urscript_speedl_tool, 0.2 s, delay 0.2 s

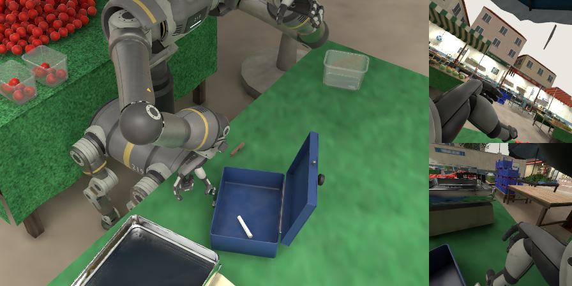R -53 1041 878, 16 82 -55, -96 0 -28, 41, tips 13 3 97, 12 76 98, 5 37 62, -8 34 55, -18 32 50. L 180 552 973, -27 14 -95, -89 34 31, 60, tips 13 -3 105, 18 -76 106, 3 -76 105, -10 -77 102, -23 -78 91. Camera 1129, 0 69 72, 100 0 0

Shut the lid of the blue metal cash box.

speedl(in_tool([-0.040, -0.021, -0.021, 0.00, 0.00, 0.00]), a=5) # right
rq_move(128) # right
set_thumb([0.000, 0.000, 0.000]) # right
set_index([0.000, 0.000, 0.000]) # right
set_middle([0.000, 0.000, 0.000]) # right
set_ring([0.000, 0.000, 0.000]) # right
set_little([0.000, 0.000, 0.000]) # right
speedl(in_tool([-0.010, -0.001, -0.001, 0.00, 0.00, 0.00]), a=5) # left
rq_move(65) # left
set_thumb([0.000, 0.000, 0.000]) # left
set_index([0.000, 0.000, 0.000]) # left
set_middle([0.000, 0.000, 0.000]) # left
set_ring([0.000, 0.000, 0.000]) # left
set_little([0.000, 0.000, 0.000]) # left
